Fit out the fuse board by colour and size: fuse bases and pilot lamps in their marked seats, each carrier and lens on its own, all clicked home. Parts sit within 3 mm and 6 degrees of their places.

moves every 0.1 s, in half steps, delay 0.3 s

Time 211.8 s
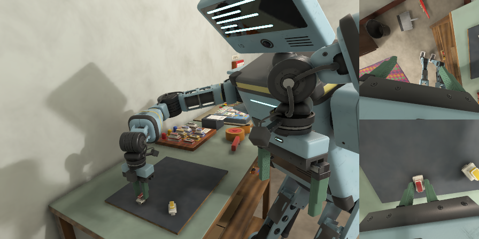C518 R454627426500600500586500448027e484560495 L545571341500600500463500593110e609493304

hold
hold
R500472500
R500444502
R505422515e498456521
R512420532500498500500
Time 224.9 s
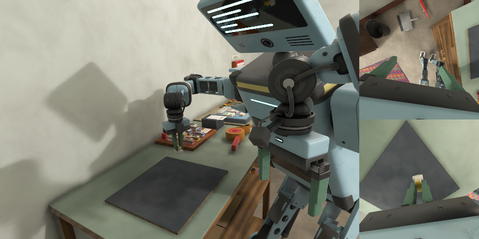C518 R491606484500600499589501546014e521548555 L545571341500600500463500593110e609492304

R525498603500482500500e616502542
R525498603500480500500e611502528
R525498603500480500500e610496520
R527502603502482500500e602496512
R529500602502482500500e596498505
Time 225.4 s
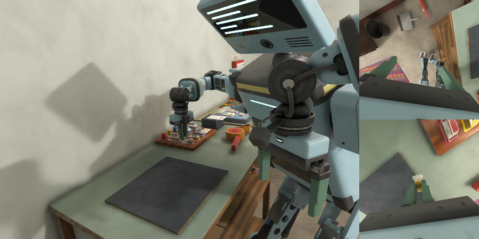C518 R497606508500600499581501559014e545548565 L545571341500600500463500593110e609493304

R531502600500482500500e589500498
R531504600500480500500e584498495
R531506600500480500500e573498490
R530512594502480500500e557498489
R526518585502482500500e547500491
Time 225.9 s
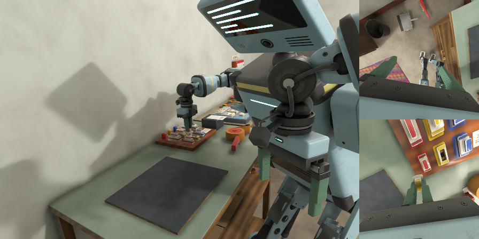C518 R506607538500600499568501573014e577547568 L545571341500600500463500593110e609493304

R519530558502486500500
R509542529500490500500
R503538508500494500500
R500528502
R500516498
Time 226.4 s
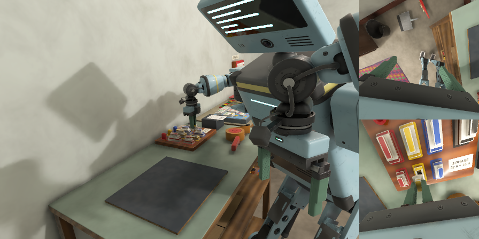C518 R512612556501600499558500582014e587547566 L545571341500600500463500593110e609493304

R500508498
hold
R500502500
hold
hold
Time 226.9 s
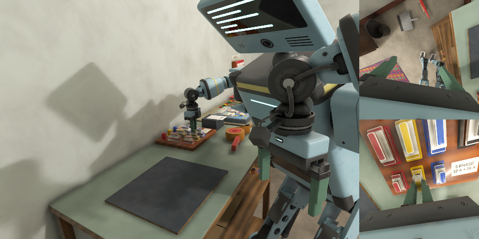C518 R512618557500600499556500583014e586547566 L545571341500600500463500593110e609493304

hold
R500500500502498500500
R498504500
R498510498502500500500e496508501
R500512500
R500508500
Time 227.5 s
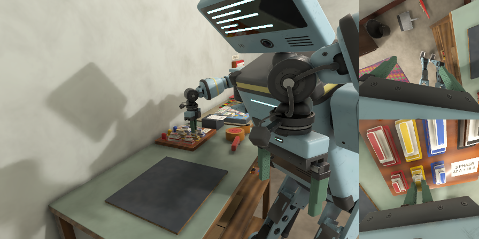C518 R512618557501600500556500583014e586547566 L545571341500600500463500593110e609493304

hold
hold
R502512500
R502522500
R502528500
R500532500
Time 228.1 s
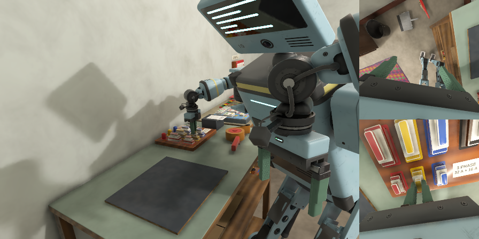C518 R512620557501600501556499583014e586548566 L545571340500600500463500593110e609493304

R500530500
R500528500
R500516500
R500504500e502506500
R500502500
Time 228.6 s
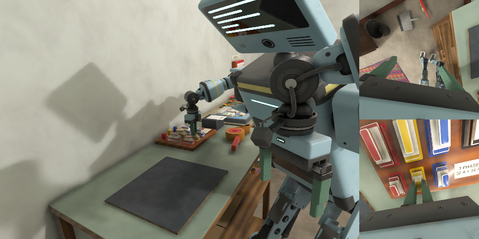C518 R512622557500600501556499583014e585548566 L546571340500600500463500593110e609493304

R500500500
hold
hold
R500500500500500498510
hold
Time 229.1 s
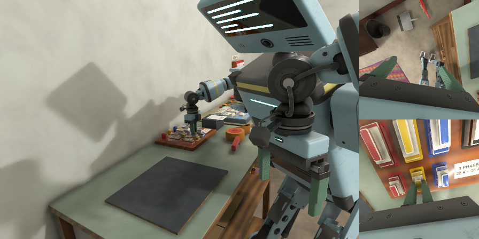C518 R512622557500600501556499583014e585548566 L545571340500600500463500593110e609493304

hold
hold
R500496500
R500474500
R500446500500500500540
R498422502500500500540e514492497
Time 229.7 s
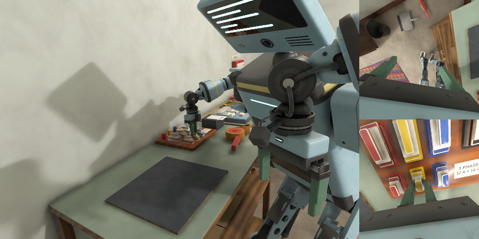C518 R512622557501600501556499583024e585548566 L545571340500600500463500593110e609492304

R495408507500500500540e510494498
R489404516498500502540e496492499
R481410528498500500540e484486503
R468432549500500500540e467490506
R455458565500500500528e455492508
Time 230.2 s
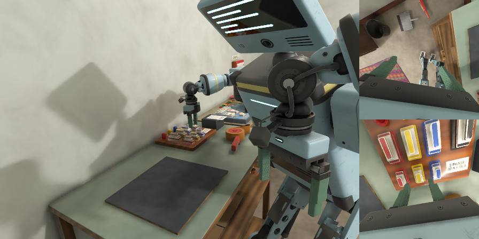C518 R511604558501600501556499583061e587546566 L545571340500600500463500593110e609493304

R449488577e451500509
R451506576e449502508
R468512549
hold
R498500502
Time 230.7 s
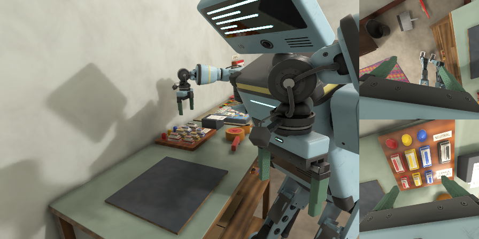C518 R501591573500600499556500583110e576544568 L545571340500600500463500593110e609493304

hold
hold
hold
hold
hold
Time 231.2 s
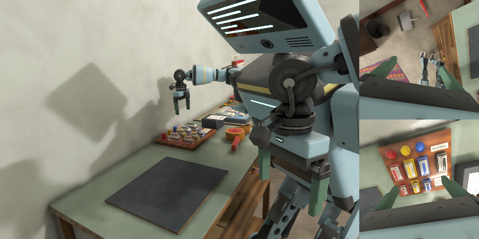C518 R499592577500600500556500583110e574544568 L545571340500600500463500593110e609493304

hold
hold
hold
hold
hold
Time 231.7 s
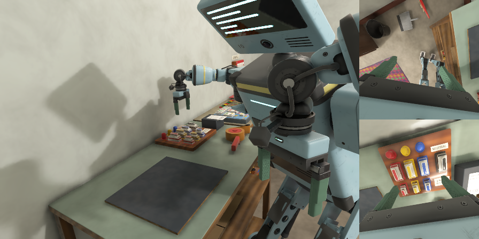C518 R499592577500600500556500583110e574544568 L545571340500600500463500593110e609493304

hold
hold
hold
hold
hold
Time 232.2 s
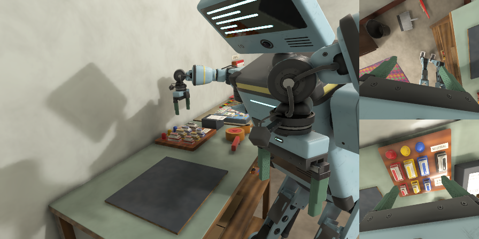C518 R499592577500600500556500583110e574544568 L545571341500600500463500593110e609493304

done
